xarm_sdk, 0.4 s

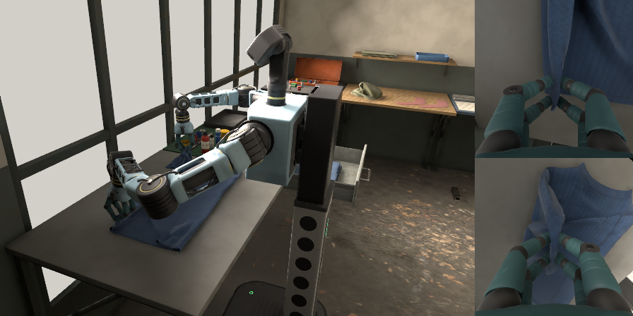R 509 -220 876, -7 -2 -100, -92 -37 7, 0, tips 19 -7 132, 19 8 133, -19 7 133, -19 -9 133. L 530 245 795, 15 0 -99, -99 -2 -15, 0, tips 19 9 128, 19 -6 128, -19 -8 128, -19 8 128. Base. Camera -223 1137 1512, 31 -86 -40, -94 -35 3
right.set_servo_cartesian([508.6, -219.9, 875.8, 176.0, 0.2, -67.9])
right.set_gripper_position(0)
right.move_thumb(19.1, -7.4, 132.0)
right.move_index(18.6, 7.8, 132.5)
right.move_middle(-18.6, 6.5, 132.8)
right.move_ring(-18.6, -9.0, 132.6)
left.set_servo_cartesian([530.3, 244.8, 794.7, -171.5, -0.3, -89.1])
left.set_gripper_position(0)
left.move_thumb(18.6, 9.2, 127.9)
left.move_index(18.6, -6.4, 127.6)
left.move_middle(-18.6, -8.4, 128.2)
left.move_ring(-18.6, 7.8, 128.2)
base.move(0.0, 0.0, 0.0)

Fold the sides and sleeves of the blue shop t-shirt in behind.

right.set_servo_cartesian([506.3, -219.5, 878.1, 176.5, 4.2, -67.4])
right.set_gripper_position(2)
right.move_thumb(19.0, 25.0, 110.4)
right.move_index(18.6, -36.0, 95.6)
right.move_middle(-18.6, -36.9, 95.2)
right.move_ring(-18.6, 33.9, 96.6)
left.set_servo_cartesian([533.2, 247.1, 795.0, -171.4, -0.3, -89.1])
left.move_thumb(18.6, -12.7, 114.9)
left.move_index(18.6, 25.0, 103.6)
left.move_middle(-18.6, 24.5, 103.6)
left.move_ring(-18.6, -25.1, 103.3)
base.move(-0.2, -0.1, 0.0)
